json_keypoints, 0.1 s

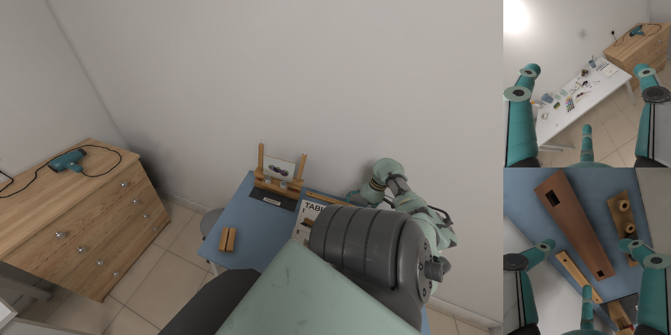R 38 -749 94, 1 2 -100, 64 77 3, 105, tips 0 -60 147, 52 30 147, -53 30 146. L 214 592 670, 95 8 -30, 8 -100 -4, 142, tips 0 82 147, 71 -41 147, -71 -41 147. Base. Head -48 43. Camera 77 -63 794, 49 -55 -68, -74 -67 0
{"right": {"points": [36.7, -751.4, 214.3, -1.3, -796.4, 92.6, 78.3, -700.7, 96.0], "thumb": [0.0, -60.5, 146.9], "index": [51.7, 29.8, 147.0], "middle": [-52.5, 30.5, 146.4]}, "left": {"points": [100.5, 581.7, 706.1, 220.7, 511.1, 666.8, 208.2, 672.6, 672.8], "thumb": [0.0, 82.0, 146.6], "index": [71.1, -41.0, 146.5], "middle": [-71.1, -41.0, 146.5]}, "base": [0.0, 0.0, 0.000], "head": [-0.839, 0.746]}

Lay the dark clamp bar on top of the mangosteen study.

{"right": {"points": [35.0, -761.5, 187.7, -6.1, -808.4, 67.7, 76.1, -714.6, 67.7], "thumb": [0.0, -60.6, 146.9], "index": [52.0, 29.9, 147.0], "middle": [-52.1, 29.9, 147.0]}, "left": {"points": [100.6, 581.6, 706.1, 220.9, 511.1, 666.8, 208.2, 672.6, 672.8]}, "base": [0.1, 0.0, 0.000], "head": [-0.837, 0.745]}
